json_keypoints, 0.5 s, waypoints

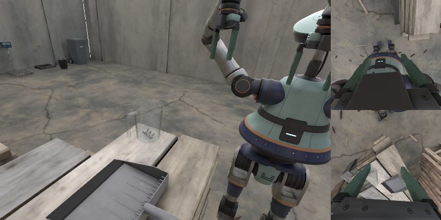R 228 -329 1427, 19 3 -98, 60 79 14, 80. L 279 -52 1389, 0 0 -100, 0 -100 0, 80. Camera 926 -199 1526, -80 -40 -45, -47 88 5
{"right": {"points": [204.9, -332.8, 1544.8, 197.9, -368.3, 1420.0, 258.0, -289.6, 1434.3]}, "left": {"points": [279.5, -51.8, 1508.5, 279.5, -102.0, 1388.6, 279.5, -2.0, 1388.5]}}

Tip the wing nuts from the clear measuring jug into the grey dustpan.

{"right": {"points": [220.9, -424.8, 1534.5, 221.0, -436.9, 1406.2, 303.3, -404.1, 1437.5]}, "left": {"points": [279.7, -52.0, 1508.4, 279.6, -102.1, 1388.5, 279.7, -2.1, 1388.4]}}
